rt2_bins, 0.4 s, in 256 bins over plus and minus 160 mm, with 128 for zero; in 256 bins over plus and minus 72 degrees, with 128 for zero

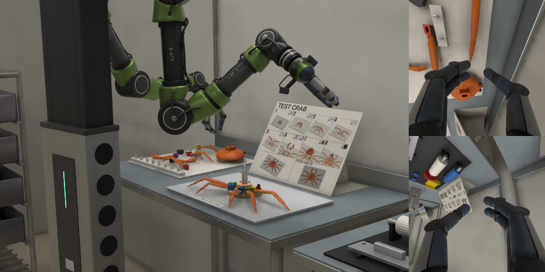R 315 -599 1230, 46 -54 -71, 71 70 -7, 25, tips 0 -21 145, 12 20 147, -12 21 147. L 721 244 1006, 15 -6 -99, 97 -18 16, 23, tips 0 21 145, 12 -19 147, -12 -20 147. Base. Camera -1060 -1493 1436, 69 70 -18, 71 -70 -2

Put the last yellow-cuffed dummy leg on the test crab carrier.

0 128 129 128 128 128 128 205 128 128 128 128 128 128 128 128 128 128 129 128 128 128 128 207 128 128 128 128 128 128 128 128 128 143 197 128
